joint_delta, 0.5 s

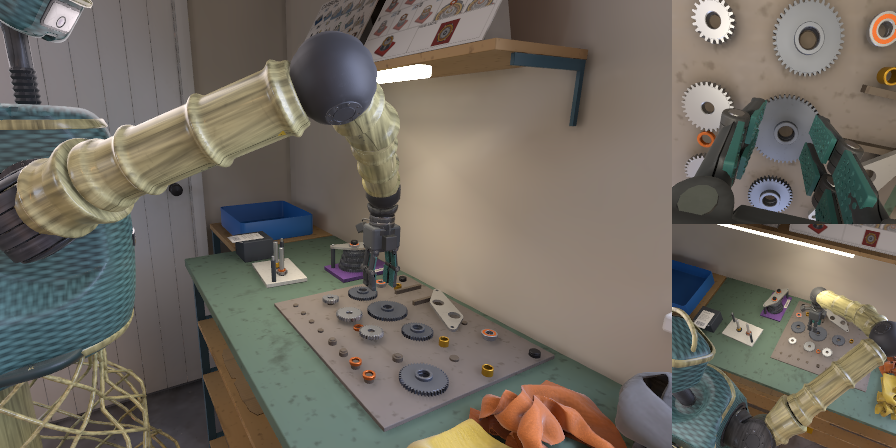R joints 119 33 46 101 -68 -60 -36, 757 -166 93, -1 1 -100, 100 -3 -1, 46. Torso joints 644. Base. Camera 236 -998 499, 42 87 -26, 90 -43 0

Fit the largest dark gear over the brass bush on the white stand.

R493513490486494502476500 B500500500
